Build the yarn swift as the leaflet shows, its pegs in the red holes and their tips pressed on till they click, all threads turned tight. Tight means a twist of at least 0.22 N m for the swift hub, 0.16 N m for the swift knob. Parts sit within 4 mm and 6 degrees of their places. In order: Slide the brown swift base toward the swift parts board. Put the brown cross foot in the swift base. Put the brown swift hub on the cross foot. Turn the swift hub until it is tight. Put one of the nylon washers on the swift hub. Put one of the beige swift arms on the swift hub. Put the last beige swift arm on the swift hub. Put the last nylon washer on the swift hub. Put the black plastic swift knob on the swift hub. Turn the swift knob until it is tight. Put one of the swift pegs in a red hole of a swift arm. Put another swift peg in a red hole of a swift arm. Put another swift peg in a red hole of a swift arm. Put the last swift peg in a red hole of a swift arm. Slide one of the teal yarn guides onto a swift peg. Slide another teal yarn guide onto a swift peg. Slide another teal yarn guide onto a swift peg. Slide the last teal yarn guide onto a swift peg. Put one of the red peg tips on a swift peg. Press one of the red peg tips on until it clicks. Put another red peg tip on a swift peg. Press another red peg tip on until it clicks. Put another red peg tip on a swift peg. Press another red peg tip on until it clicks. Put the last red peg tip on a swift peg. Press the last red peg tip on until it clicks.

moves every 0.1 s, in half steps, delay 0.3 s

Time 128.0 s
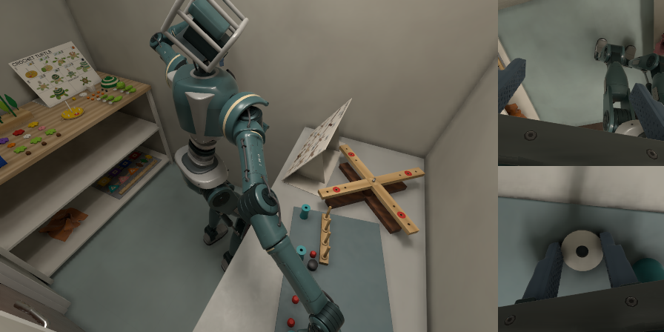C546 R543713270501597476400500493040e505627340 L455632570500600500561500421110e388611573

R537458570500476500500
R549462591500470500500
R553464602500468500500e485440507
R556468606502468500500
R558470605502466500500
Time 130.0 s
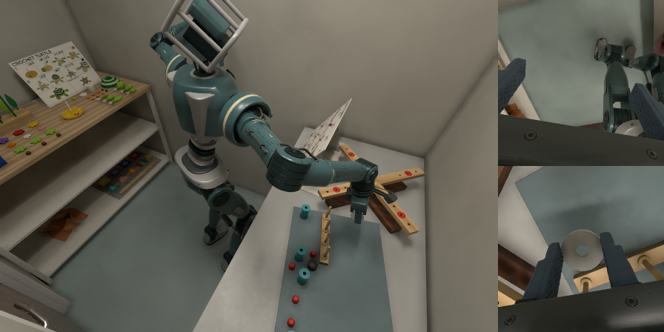C546 R597684370522597490459499409040e521600345 L455632570500600500561500421110e388611573

R556492608500466498500
R555496604500466500500
R552502598500468500500
R540512576500476498500
R527518550500484498500
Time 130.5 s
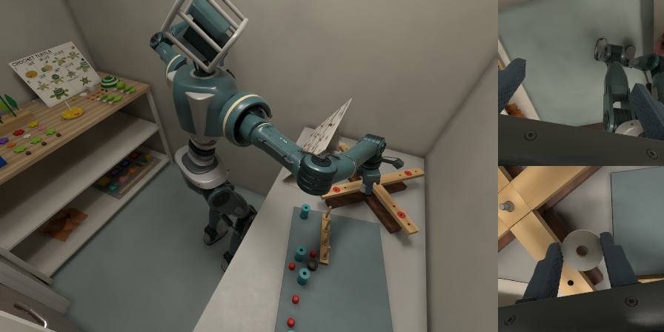C546 R613682399524597497490500400040e541612352 L455632570500600500561500421110e388611573

R513512524
hold
R500500500
hold
hold
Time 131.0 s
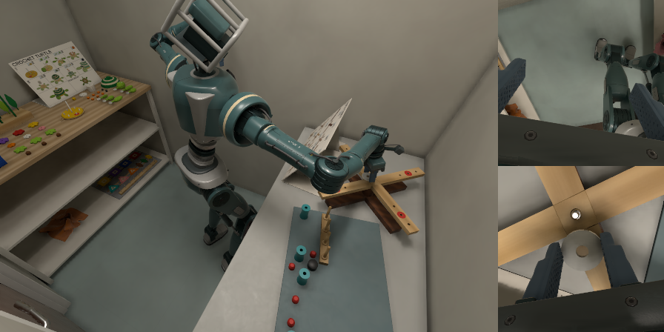C546 R621685414524597501506500400040e554623362 L455632570500600500561500421110e388611573

hold
R518500501
R539502503
R544506506
R536510506
R521510502
R506508501
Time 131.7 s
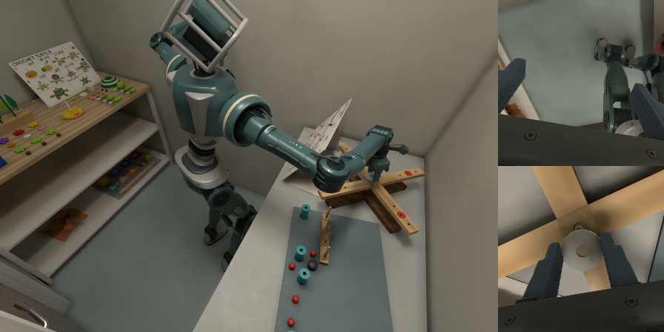C546 R626685415524597501506500400040e556625364 L455632570500600500561500421110e388611573

R500510500
R500512500
R500512500
R500514500
R500514500
